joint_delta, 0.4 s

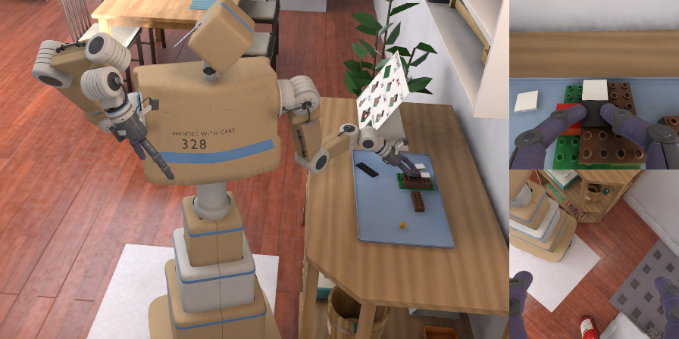R joints 150 28 -114 81 -84 63 122, 370 -194 1286, 2 40 -92, 92 36 18, 126, tips 0 -74 146, 0 74 147. L joints -9 10 121 84 -53 -38 100, -59 778 834, 23 78 -58, 96 -28 0, 15, tips 0 15 145, 0 -16 146. Torso joints 528. Base. Camera 1528 -254 2058, -80 21 -57, 24 97 2

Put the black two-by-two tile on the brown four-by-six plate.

L495506505508484489519517t500510501i500493500
